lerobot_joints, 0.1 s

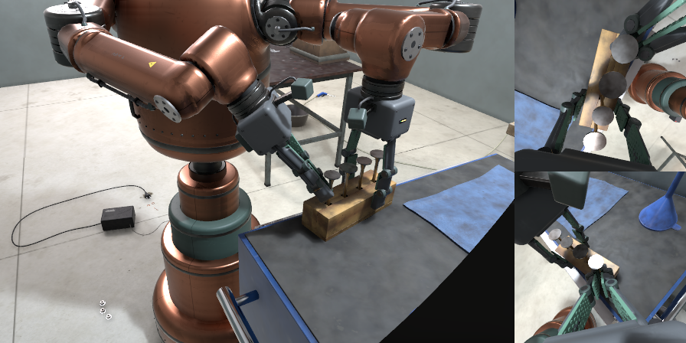R joints 98 -7 -74 43 -64 57 135, 448 442 1054, -15 61 -78, 97 24 0, 5. L joints -15 89 25 129 95 -96 0, 371 508 1019, 0 0 -100, -56 -83 0, 59. Torso joints 419. Camera 984 511 1414, -80 -27 -53, -33 95 1
{"right_j1.pos": 98.4, "right_j2.pos": -7.0, "right_j3.pos": -73.9, "right_j4.pos": 42.5, "right_j5.pos": -64.1, "right_j6.pos": 56.9, "right_j7.pos": 135.4, "right_grip.pos": 4, "left_j1.pos": -15.0, "left_j2.pos": 89.2, "left_j3.pos": 24.7, "left_j4.pos": 129.1, "left_j5.pos": 94.9, "left_j6.pos": -95.9, "left_j7.pos": 0.5, "left_grip.pos": 43, "t1.pos": 419.3}

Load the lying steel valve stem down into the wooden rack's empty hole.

{"right_j1.pos": 98.4, "right_j2.pos": -7.1, "right_j3.pos": -74.0, "right_j4.pos": 42.3, "right_j5.pos": -64.1, "right_j6.pos": 56.9, "right_j7.pos": 135.3, "right_grip.pos": 14, "left_j1.pos": -15.0, "left_j2.pos": 89.2, "left_j3.pos": 24.8, "left_j4.pos": 129.1, "left_j5.pos": 95.0, "left_j6.pos": -95.9, "left_j7.pos": 0.5, "left_grip.pos": 36, "t1.pos": 419.3}
